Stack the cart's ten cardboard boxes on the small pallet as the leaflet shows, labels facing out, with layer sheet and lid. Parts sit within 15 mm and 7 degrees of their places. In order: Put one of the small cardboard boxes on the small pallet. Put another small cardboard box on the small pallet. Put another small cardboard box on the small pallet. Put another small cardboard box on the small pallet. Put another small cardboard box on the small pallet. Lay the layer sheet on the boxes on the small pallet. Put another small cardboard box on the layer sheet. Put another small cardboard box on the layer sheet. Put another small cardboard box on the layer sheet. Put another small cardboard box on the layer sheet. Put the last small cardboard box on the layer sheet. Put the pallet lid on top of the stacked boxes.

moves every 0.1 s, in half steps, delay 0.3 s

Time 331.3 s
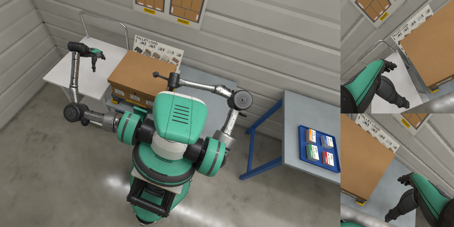C559 R525709416499600498538502592096t515488623i521606624m504606625r487607622l472605602e598664370 L408709457498600498469498405096t515512623i521394624m504394625r487394622l472396602e397710369

hold
hold
hold
hold
hold
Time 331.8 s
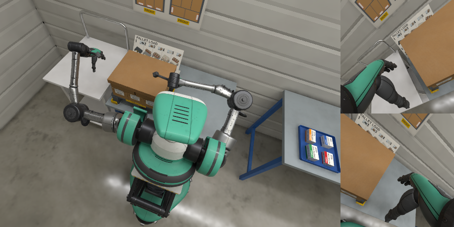C559 R525709416499600498538502592096t515488623i521606624m504606625r487607622l472605602e598664370 L408709457498600498470498405096t515512623i521394624m504394625r487394622l472396602e397710369

hold
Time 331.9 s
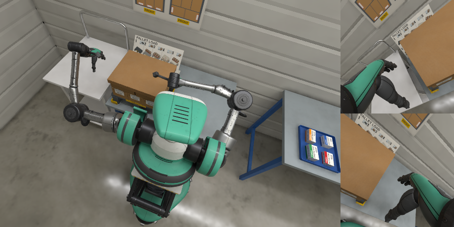C559 R525709416499600498538502592096t515488623i521606624m504606625r487607622l472605602e598664370 L408709457498600498470498405096t515512623i521394624m504394625r487394622l472396602e397710369

hold
hold
hold
hold
hold
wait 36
done
